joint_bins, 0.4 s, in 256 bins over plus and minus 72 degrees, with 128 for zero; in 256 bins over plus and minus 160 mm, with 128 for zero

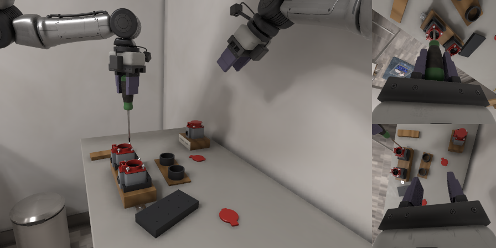R joints -19 37 -16 132 50 -62 -34, 293 -176 346, 29 60 -74, 91 -42 0, 50. L joints 8 31 -64 123 22 -98 54, 224 103 260, -3 0 -100, -26 -97 1, 29. Torso joints 691. Base. Camera -353 -271 372, 91 30 -30, 33 -94 4

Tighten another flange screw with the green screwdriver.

128 128 128 128 128 128 128 135 105 115 155 129 112 122 193 0 128 128 128 128
